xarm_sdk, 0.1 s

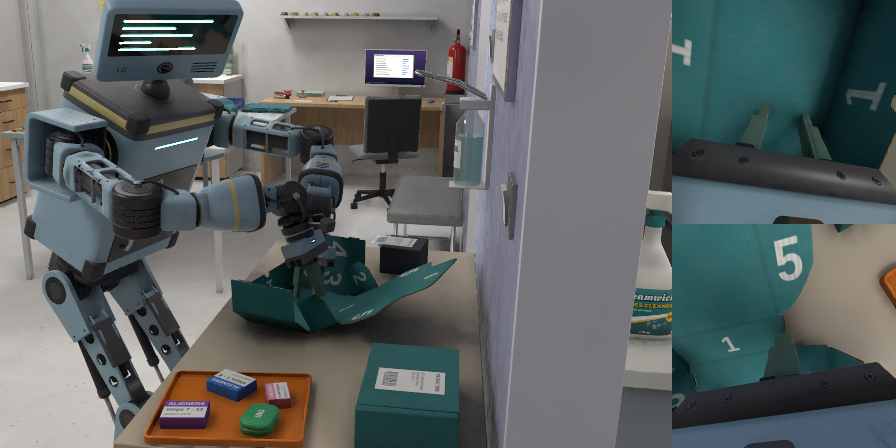R 630 -150 104, 39 0 -92, 1 -100 1, 0. L 509 16 17, 0 -27 -96, -100 -1 0, 40. Base. Camera 1273 -1457 672, -41 87 -28, 91 43 1
right.set_servo_cartesian([629.8, -150.1, 104.2, 179.7, -22.8, 0.9])
right.set_gripper_position(0)
left.set_servo_cartesian([508.6, 15.5, 16.9, -179.9, -15.7, -89.4])
left.set_gripper_position(308)
base.move(0.0, 0.0, 0.0)

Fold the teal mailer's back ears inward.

right.set_servo_cartesian([609.6, -150.7, 98.0, 179.6, -22.9, 0.9])
left.set_servo_cartesian([508.8, 16.4, 4.9, -180.2, -15.4, -88.8])
left.set_gripper_position(309)
base.move(-0.1, 0.1, 0.0)
